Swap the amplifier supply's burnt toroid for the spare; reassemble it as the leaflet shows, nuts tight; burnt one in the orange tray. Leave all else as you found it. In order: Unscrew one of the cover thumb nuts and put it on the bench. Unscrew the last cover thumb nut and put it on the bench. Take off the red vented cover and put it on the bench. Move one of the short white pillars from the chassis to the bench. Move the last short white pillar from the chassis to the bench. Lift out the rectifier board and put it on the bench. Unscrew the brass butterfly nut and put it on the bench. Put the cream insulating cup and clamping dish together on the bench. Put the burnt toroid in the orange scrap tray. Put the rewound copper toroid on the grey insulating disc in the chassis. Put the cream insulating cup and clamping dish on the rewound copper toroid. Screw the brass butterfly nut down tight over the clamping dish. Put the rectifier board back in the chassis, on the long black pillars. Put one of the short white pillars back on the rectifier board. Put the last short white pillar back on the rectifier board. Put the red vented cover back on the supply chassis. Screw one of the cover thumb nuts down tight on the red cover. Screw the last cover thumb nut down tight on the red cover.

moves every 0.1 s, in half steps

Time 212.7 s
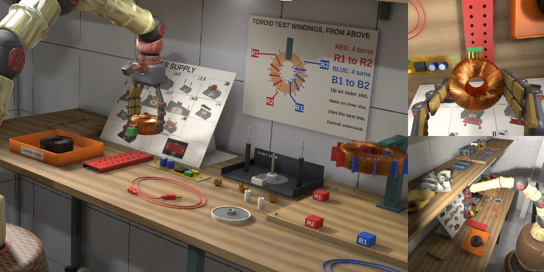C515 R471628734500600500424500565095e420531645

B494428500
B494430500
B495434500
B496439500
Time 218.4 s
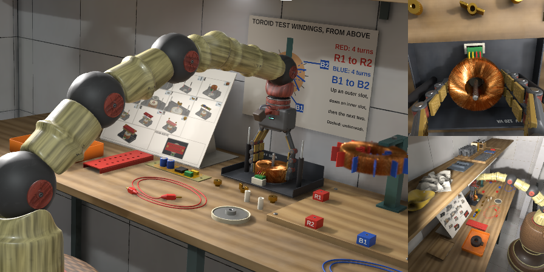C515 R559647698500600500424500565095e489561619

hold
R500500497502500501519
R500498497
hold
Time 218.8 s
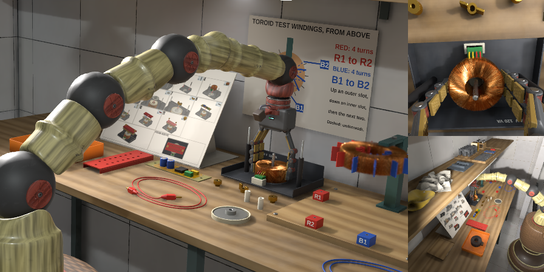C515 R559647698500600500424500565095e489562619

hold
hold
R497504495500500500500
hold
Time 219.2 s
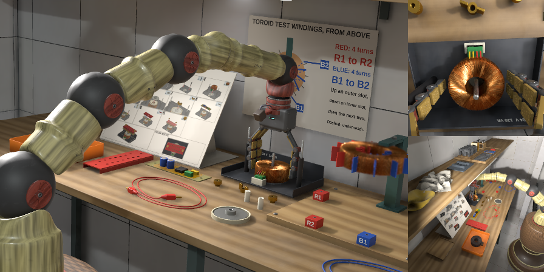C515 R559647698500600500424500565114e489562619

hold
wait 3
R498498496
hold
hold
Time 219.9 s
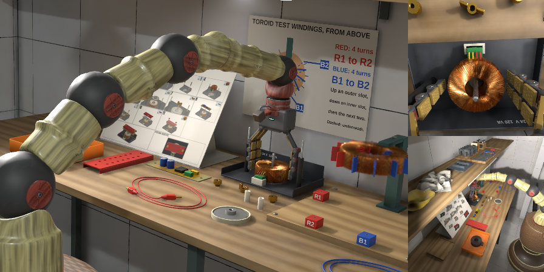C515 R558647698500600500424500565114e489562619

hold
R498482496
R498462496
R500430497
R500410497
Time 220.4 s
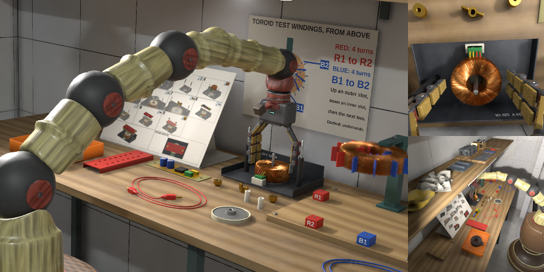C515 R558641698500600500424500565114e489560618

R500410497
R497428495500500500492
R489462481
R480488464
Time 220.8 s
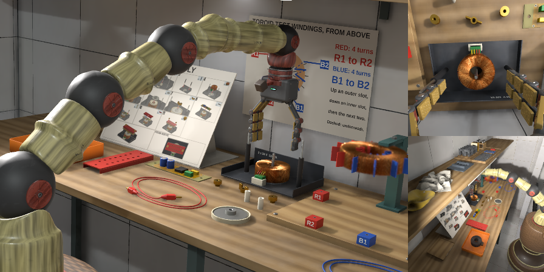C515 R558627697501600500424500565114e487556617

R466510437
R454518420
R447522406
R444524401
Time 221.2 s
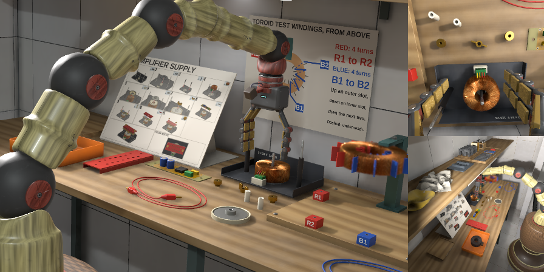C515 R550630682501600501424500565106e479540605

R442528397
R442528397
R444528397
R446526395
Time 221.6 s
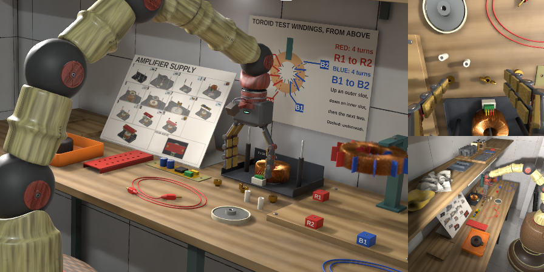C515 R538637662501600501424500565106e469527591

R450528393
R457526391
R467528391
R477524397
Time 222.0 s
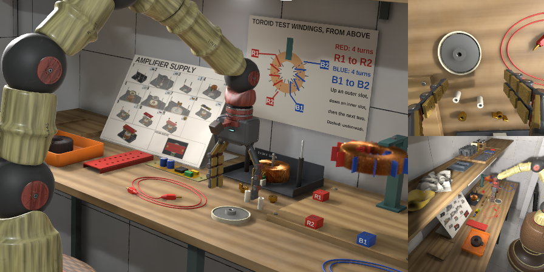C515 R529643640501600501424500565106e461520579

R485520419
R494510447499502502500
R497504472
hold
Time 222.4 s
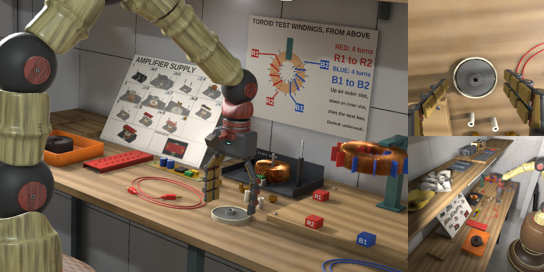C515 R527646627500600501425499566106e458519573

R500498497
hold
hold
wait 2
R499494502
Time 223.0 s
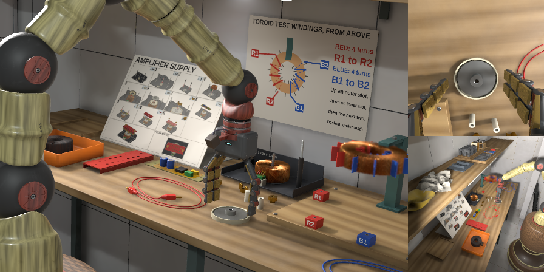C515 R527647627500600500425500566106e458519573

hold
hold
hold
R501510498
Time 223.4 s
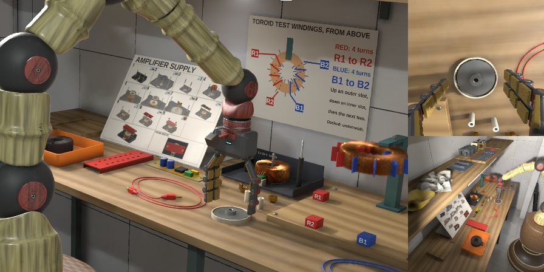C515 R528646628500600500425500566106e458519573

R500520500500500500479
R498524499
R500516500
R500508497
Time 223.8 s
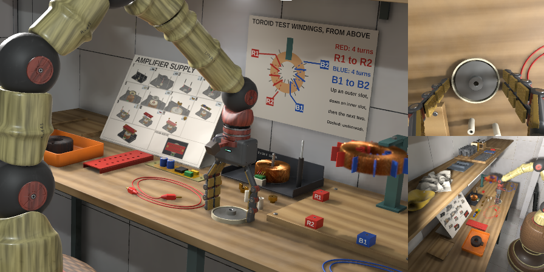C515 R528651628500600500425500566102e460520575

hold
hold
hold
hold
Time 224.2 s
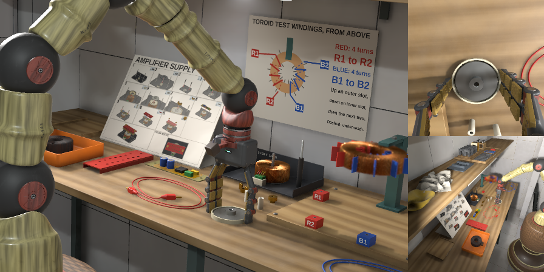C515 R528651628500600500425500566090e461520575

R498496499500500500493
R498496499500500500504
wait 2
R500482500
R502464507
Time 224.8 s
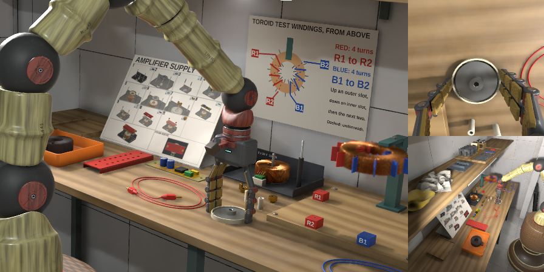C515 R528650628500600500425500566090e460520575

R513450531
R525448558
R536454583
R542462595
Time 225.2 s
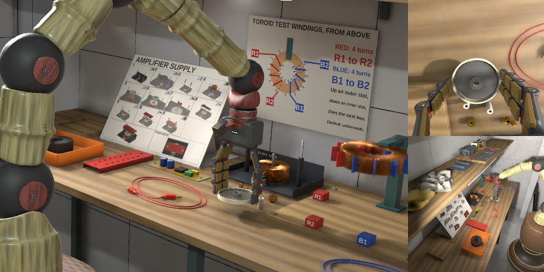C515 R532641638500600500425500566090e462521579

R544466599
R544466599
R544464599
R542464598
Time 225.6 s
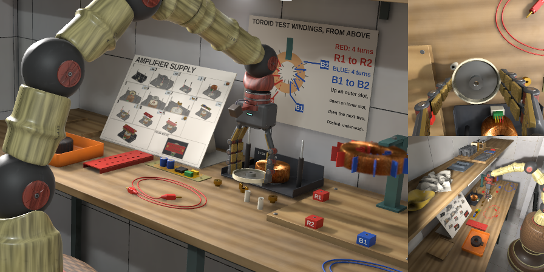C515 R541635659499600499425500566090e471528591

R542466598
R544466599
R544466599
R542466598
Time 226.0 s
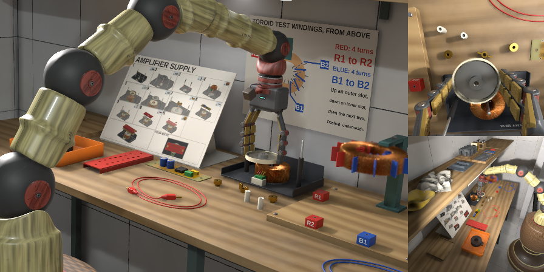C515 R550628680499600499425500566090e480539604

R540470588
R536474580
R524488553
R512504527
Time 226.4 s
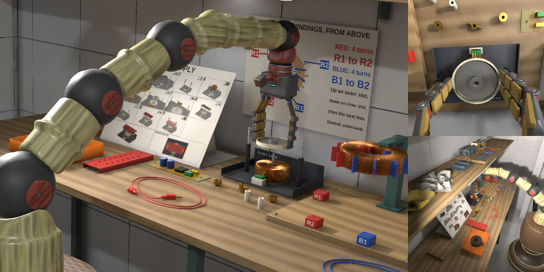C515 R558624697499600500425500566090e488556617

R503508505
R500502500
hold
hold
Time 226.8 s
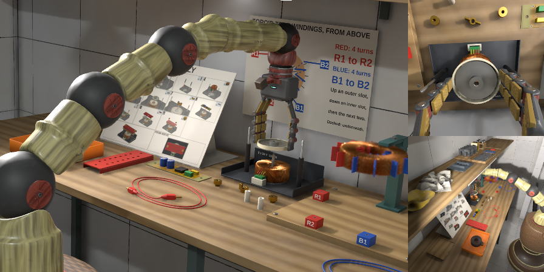C515 R558626698500600500425500566090e488558618

hold
hold
R499496494
hold
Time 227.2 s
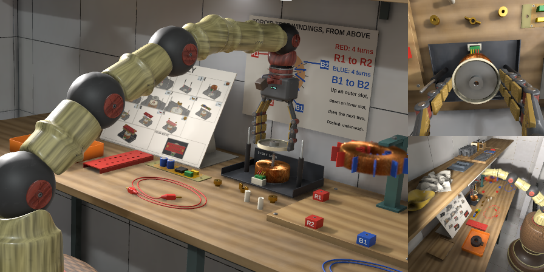C515 R558626698500600500425500566090e488558618

hold
hold
R498508496
R500518497
R500524497
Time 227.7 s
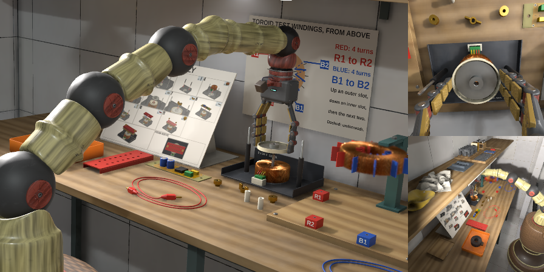C515 R558629698500600500425500566090e488558618

R500524497
R498532496
R498538496498498499516
R498532496
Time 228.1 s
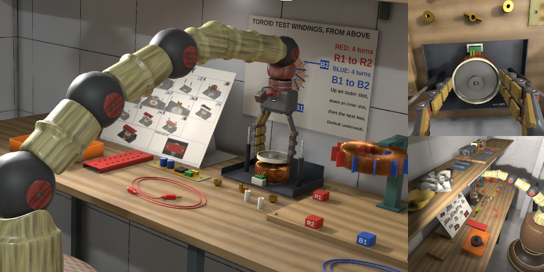C515 R558636698500600500424500566090e489559618

R497520497500500500500
R498506496
hold
hold
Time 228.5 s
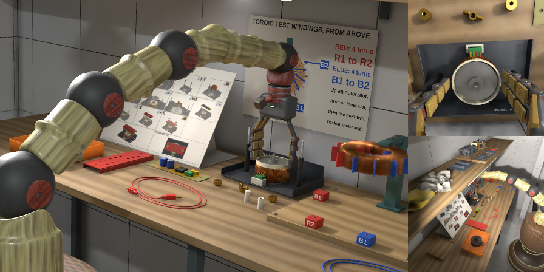C515 R558639698500600500425500566105e489560619

hold
hold
hold
R500482497
R500464497
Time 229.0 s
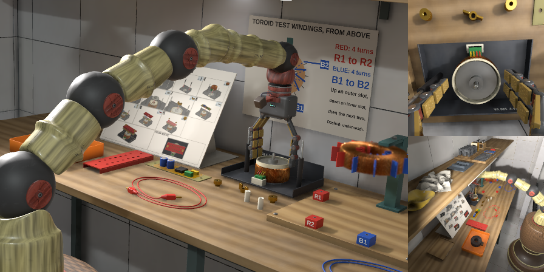C515 R558637698500600500424500566106e489560619

R500434497
R498420496
R497426497500498500500
R497450495500494500460
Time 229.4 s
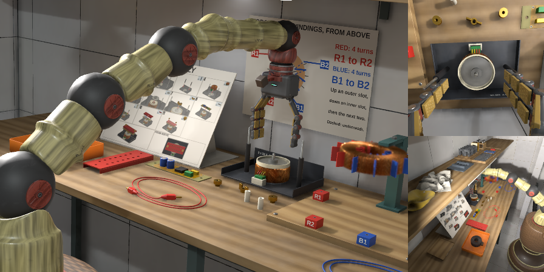C515 R558623698500600500424500565106e489558618

R492470488500480500460
R483480479500462500460
R466496460500444500500
R453512444500432500500
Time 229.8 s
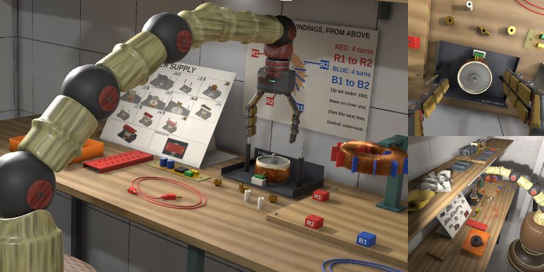C515 R554622693501600500408501539103e485550614

R442524428500420500500
R434528419499408502460
R436532420499406502460
R444530432499416502460
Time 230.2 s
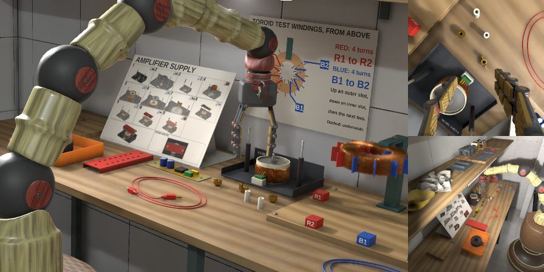C515 R543627679501600500401501484074e474534602

R464528456499438502462
R483526479499460502500
R496534492499480502500
R498548496
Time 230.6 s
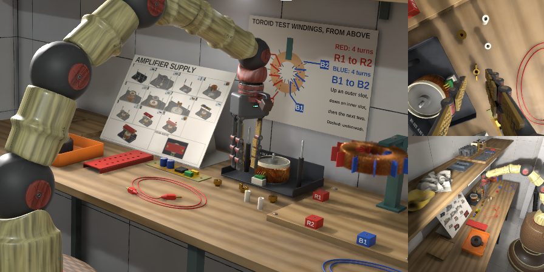C515 R538635673500600500412500453036e471531598

R498550496
R500540497
R500522497
R500508497
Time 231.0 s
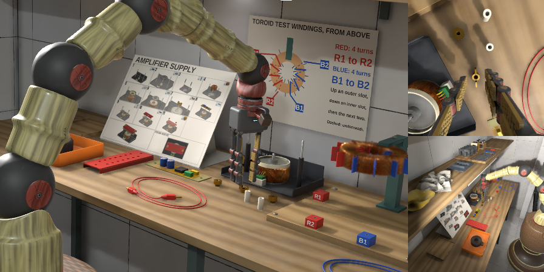C515 R538643673500600499412500453036e472534600

hold
hold
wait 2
R500496500
hold
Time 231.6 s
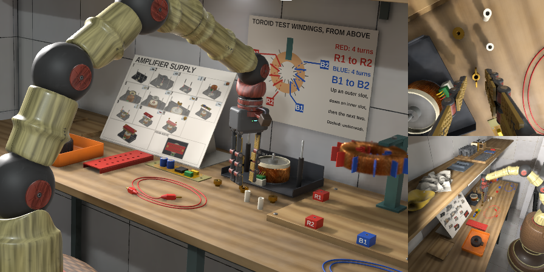C515 R538643674500600500412500453036e473534600

hold
R500496497
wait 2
R501502498
R500512500
R500522500
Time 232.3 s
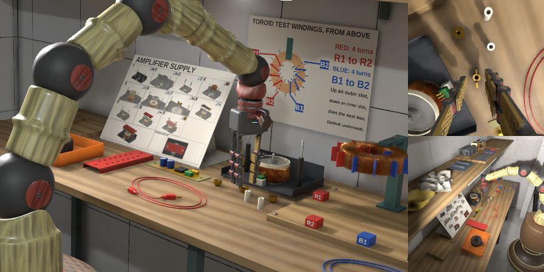C515 R538645674500600500412500453036e473535601

R498528499502500501472
R500526497
R500520497
R500508497
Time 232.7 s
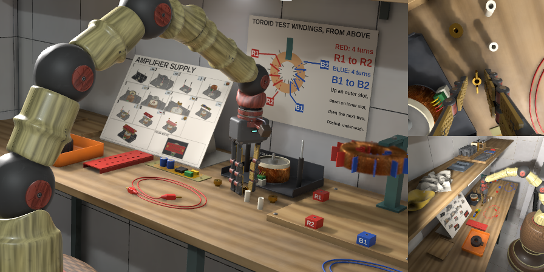C515 R538650674500600500412500453030e474537602

hold
hold
hold
hold
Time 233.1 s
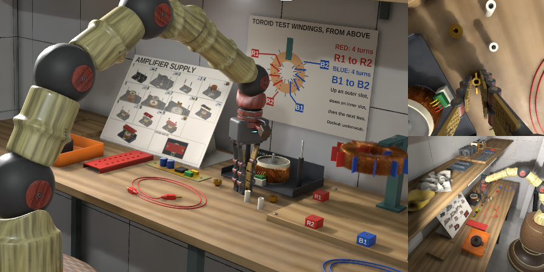C515 R538650674500600500412500453015e474537602

hold
R498492499500498500500
R498484499500494500500
R500470500500480500500
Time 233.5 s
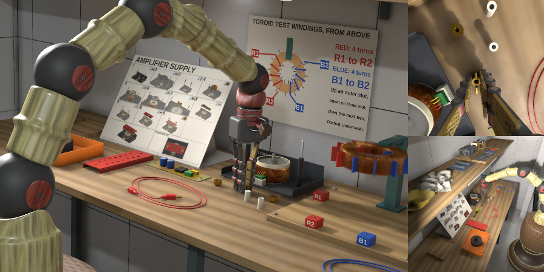C515 R538649674500600500413500451014e474536602

R504458501500464500500
R508444509500440500500
R516436518500418500500
R525436533500404500500
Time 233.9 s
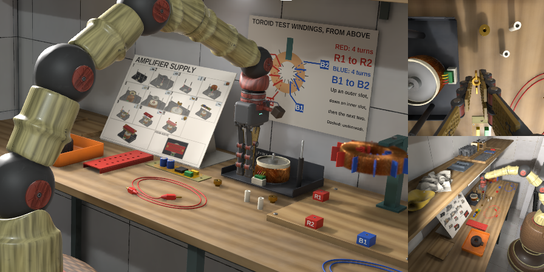C515 R540638677500600500445500416014e473535601

R535442546500400500500
R543448558500398500500
R548456564502398501500
R545462559502408501500
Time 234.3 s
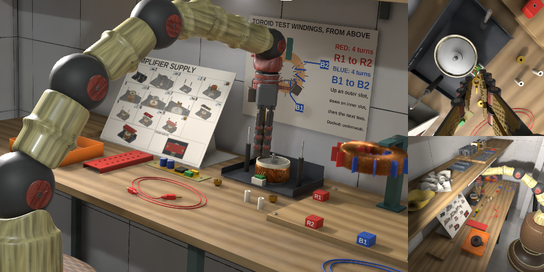C515 R548629687500600499505499400014e480542609

R538468548502422501500
R525476533501446498500
R513484518501468498500
R505490507501486498500
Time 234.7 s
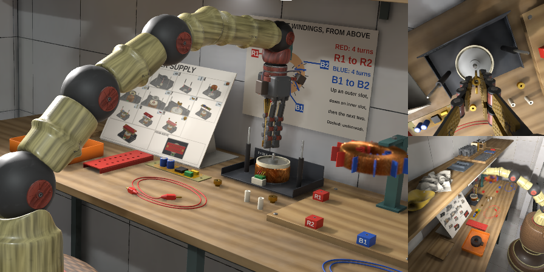C515 R554625695500600499545499411014e485551615

R503494503503494500500
hold
R500498497500498500500
hold
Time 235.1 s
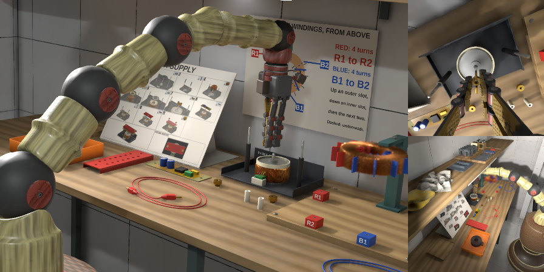C515 R554624696500600500547500412014e485552616

hold
hold
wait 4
R509502502
R518508507
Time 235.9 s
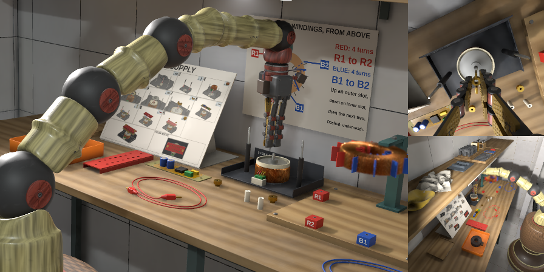C515 R555625696500600500548500412014e486553616

R519522508
R513530506
R507526501
R501518496
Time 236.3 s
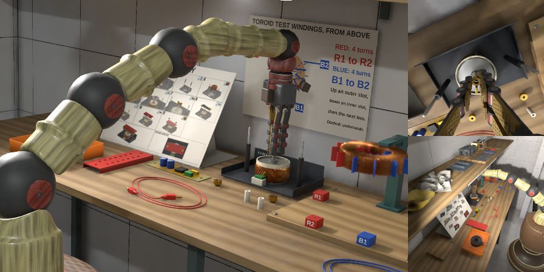C515 R558631698500600500548500412014e489559618

R498514496
R497514497
hold
R498502496
hold
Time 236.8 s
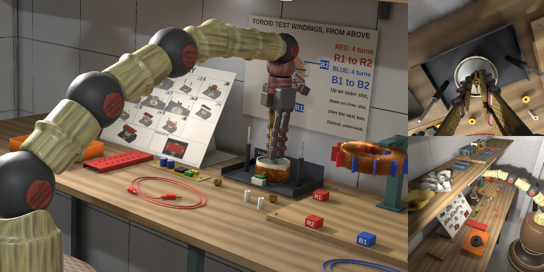C515 R558633698500600500548500412014e488558618

hold
R500502497500544500500
R500502497500590500500
R500502497500612500500
